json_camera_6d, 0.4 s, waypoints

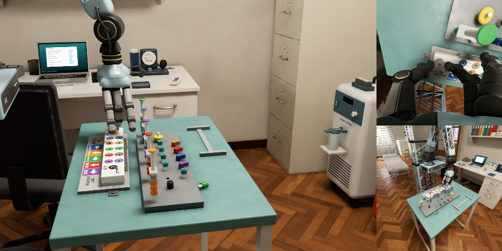R -229 -26 1223, 1 94 34, 33 32 -89, 23, tips 0 -23 176, 30 101 173, 0 22 178, -30 101 174. Camera 466, -1 -94 -34
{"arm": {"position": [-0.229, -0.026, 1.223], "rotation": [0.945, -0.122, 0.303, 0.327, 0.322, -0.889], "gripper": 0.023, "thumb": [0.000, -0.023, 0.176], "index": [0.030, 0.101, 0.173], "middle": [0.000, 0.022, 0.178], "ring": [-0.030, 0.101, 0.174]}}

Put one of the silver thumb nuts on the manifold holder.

{"arm": {"position": [-0.229, -0.022, 1.225], "rotation": [0.945, -0.122, 0.303, 0.327, 0.322, -0.889], "gripper": 0.008, "thumb": [0.000, -0.018, 0.174], "index": [0.030, 0.101, 0.173], "middle": [0.000, 0.014, 0.175], "ring": [-0.030, 0.100, 0.174]}}
